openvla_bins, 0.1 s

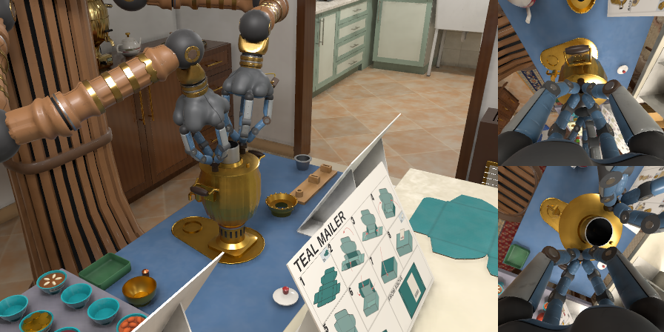R -89 -30 1164, 16 76 62, 70 36 -62, 14, tips 0 -17 179, 16 1 179, 0 17 179, -17 0 179. L -16 -81 1262, -11 96 24, 99 9 10, 13, tips 0 16 178, 16 0 179, 0 -16 179, -16 0 178. Base. Camera 1504, -2 -89 -45

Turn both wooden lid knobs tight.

128 128 128 122 100 105 18 128 128 128 128 128 128 128 128 128 128 128 128 128 128 128 132 93 120 17 128 128 128 128 128 128 128 128 128 128 128 128 128 128 128
